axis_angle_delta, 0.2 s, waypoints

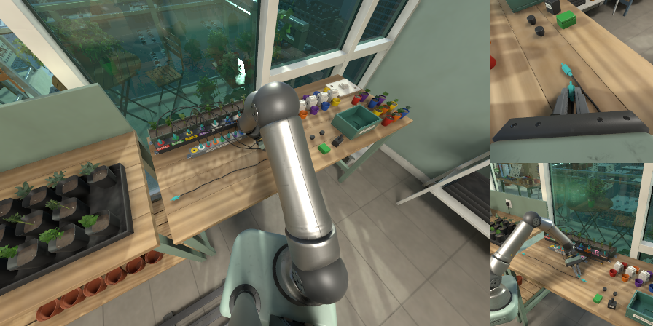R 555 109 17, 13 -70 -71, -98 -19 0, 13. Base. Head 11 56. Camera 2 164 664, 55 11 -83, 20 -98 0

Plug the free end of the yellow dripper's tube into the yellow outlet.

position: -0.9 0.4 1.3; rotation: 0.69 0.14 -0.71 0.7; gripper: 0.0
head: 0.1 0.0
